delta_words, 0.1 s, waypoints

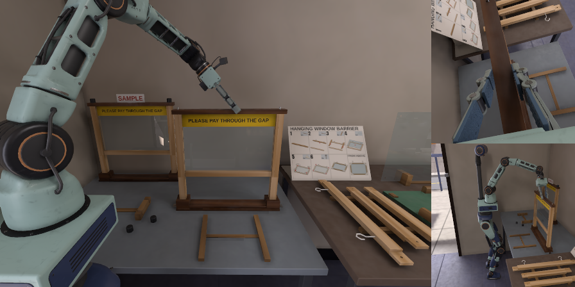R 79 111 844, 65 76 0, -1 0 -100, 33. Base. Camera 582, 0 30 95, 100 1 0

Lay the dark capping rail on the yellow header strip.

R down 2 tipaway 0 open 23 B500500500
